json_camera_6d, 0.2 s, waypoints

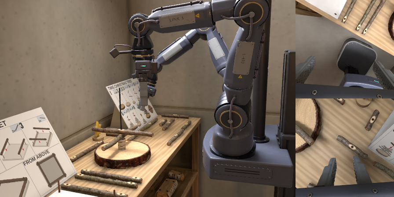R -34 46 1592, -32 94 8, -32 -18 93, 31. L -13 -2 976, 3 98 20, -4 -20 98, 110. Base. Camera 535, -2 -98 -20
{"right": {"position": [-0.034, 0.046, 1.592], "rotation": [-0.893, -0.272, -0.358, -0.317, -0.184, 0.931], "gripper": 0.031}, "left": {"position": [-0.013, -0.002, 0.976], "rotation": [-0.999, 0.033, -0.037, -0.043, -0.199, 0.979], "gripper": 0.110}, "base": [0.000, 0.000, 0.000]}

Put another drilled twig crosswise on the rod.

{"right": {"position": [-0.020, 0.046, 1.645], "rotation": [-0.855, -0.252, -0.454, -0.422, -0.171, 0.890], "gripper": 0.031}, "left": {"position": [-0.013, -0.002, 0.976], "rotation": [-0.999, 0.033, -0.037, -0.043, -0.197, 0.979], "gripper": 0.110}, "base": [0.000, 0.000, 0.000]}
